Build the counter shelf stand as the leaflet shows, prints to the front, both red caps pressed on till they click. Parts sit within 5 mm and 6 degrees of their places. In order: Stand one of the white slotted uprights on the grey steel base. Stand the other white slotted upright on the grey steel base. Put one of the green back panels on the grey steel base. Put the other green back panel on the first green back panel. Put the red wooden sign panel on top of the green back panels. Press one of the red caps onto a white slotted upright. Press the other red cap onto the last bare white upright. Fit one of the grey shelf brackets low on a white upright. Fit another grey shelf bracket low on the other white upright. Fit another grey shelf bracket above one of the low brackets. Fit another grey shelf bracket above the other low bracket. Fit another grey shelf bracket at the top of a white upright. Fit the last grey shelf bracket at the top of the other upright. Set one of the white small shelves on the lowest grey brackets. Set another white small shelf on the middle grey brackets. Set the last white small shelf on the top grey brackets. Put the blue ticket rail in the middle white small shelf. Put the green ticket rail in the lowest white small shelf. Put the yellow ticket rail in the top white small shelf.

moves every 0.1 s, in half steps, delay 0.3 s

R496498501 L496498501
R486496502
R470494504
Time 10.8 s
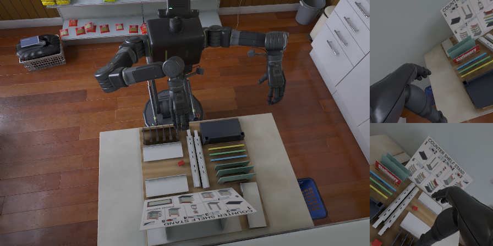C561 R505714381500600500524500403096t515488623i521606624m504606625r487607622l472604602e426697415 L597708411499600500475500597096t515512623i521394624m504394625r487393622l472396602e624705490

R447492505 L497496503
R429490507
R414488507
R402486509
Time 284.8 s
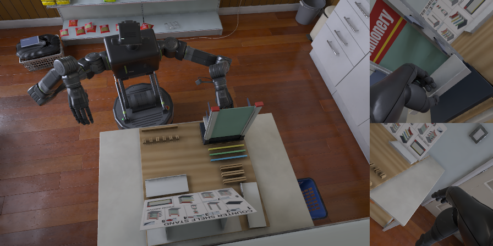C561 R398734396500600500532500405096t515488623i521606624m504606625r487607622l472604602e334740424 L557757410520594473488529595015t515468624i521438626m504438625r488438622l472436609e566765505

L495474516
L494472538
L489474556t500501500r500499500l501499500
L480476559501502504500
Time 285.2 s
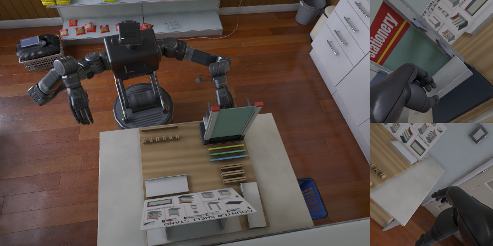C561 R398734396500600500532500405096t515488623i521606624m504606625r487607622l472604602e334740424 L557753411520594473488529595015t515468624i521438626m504438625r488438622l472436609e566763504

L464482550503506508500
L441482538502510514500
L418484531502512520500
L398484523502514525500
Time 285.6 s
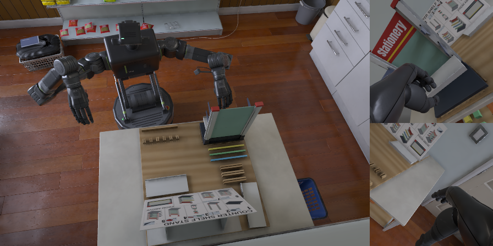C561 R398733397500600500532500405096t515488623i521606624m504606625r487607622l472604602e334740424 L553748422518595473489529595016t515469624i521438626m504438625r488437622l473435609e568762510

L389488514504512526500
L386490498504510524500
L385494483504506520500e477490423
L388500465504498513500e466484410
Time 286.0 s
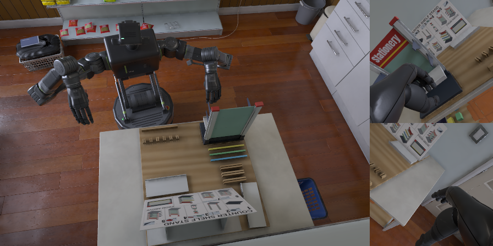C561 R398734396500600500532500405096t515488623i521606624m504606625r487607622l472604602e334740424 L533746427501597474492526596016t515469624i521438626m504438625r488437622l473435609e567761505

L393502449507492508500
L402506433506488504500
L412510419506484500500e442466406
L424514409504482494500e440456419
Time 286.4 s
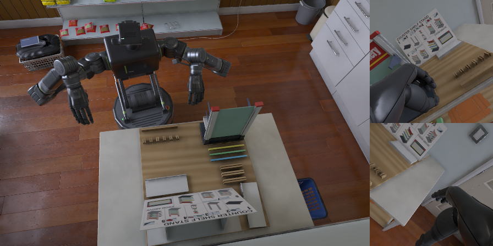C561 R398733396500600500532500405096t515488623i521606624m504606625r487607622l472604602e334740424 L510746420491597478490521597016t515469624i521438626m504438625r488437622l473435609e560758487

L433516404504482492500e432462421
L444518401501484491500e428476427
L454522393501486489500
L465522387499488490500
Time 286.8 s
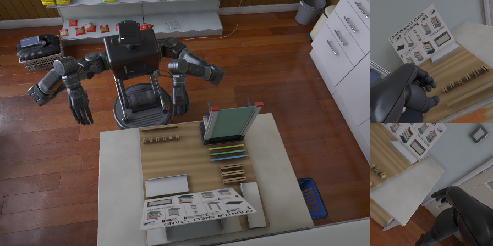C561 R397734396500600500532500405096t515488623i521606624m504606625r487607622l472604602e334740424 L494749402495598481479517596016t515469624i521438626m504438625r488437622l473435609e547750469

L472524389496492493500
L482526388494498494500
L490528385492502494500
L497530387492506494500e444504470
